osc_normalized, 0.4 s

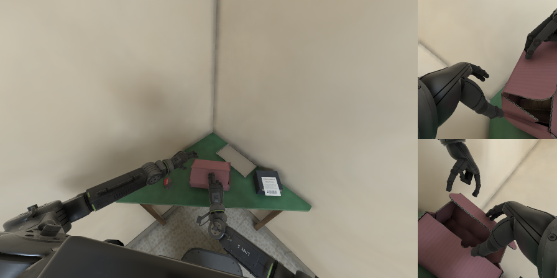R 431 60 128, 80 21 -57, 55 14 82, 73, tips 13 -3 104, 20 82 106, 5 82 106, -8 34 55, -18 33 50. L 497 179 179, 50 -30 -82, -60 56 -57, 72, tips 13 3 104, 20 -81 105, 5 -82 105, -8 -34 55, -18 -33 50. Base. Camera 130 17 770, 67 13 -73, 19 -98 0

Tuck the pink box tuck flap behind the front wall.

[-0.006, 0.020, -0.003, 0.000, 0.000, 0.000, -0.78, 0.000, 0.000, 0.000, 0.000, 0.000, 0.000, 0.002, 0.008, -0.008, 0.000, 0.000, 0.000, 0.000, 0.000, 0.000, 0.228, -0.028, -0.097, 0.347, 0.288, -0.057, -0.78, 0.000, 0.000, 0.000, 0.000, 0.000, 0.000, 0.000, 0.000, 0.000, 0.000, 0.000, 0.000, 0.000, 0.000, 0.000, 0.000, 0.000, 0.000]
